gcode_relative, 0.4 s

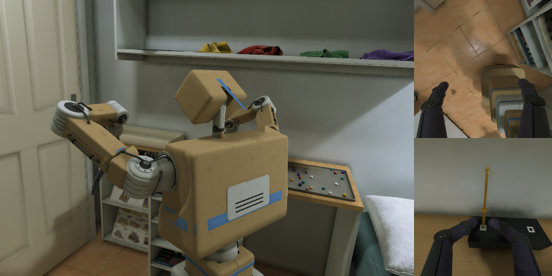R 525 -628 75, 44 -76 -47, -86 -50 0, 20, tips 0 -19 146, 0 18 146. L 409 216 32, 0 0 -100, 0 -100 0, 126, tips 0 75 146, 0 -74 147. Base. Camera -607 621 521, 73 -64 -25, -65 -76 5

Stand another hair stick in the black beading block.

T1 G91 G1 X-22.6 Y26.3 Z66.4 A7.3 B-1.6 C-4.8 S19.9
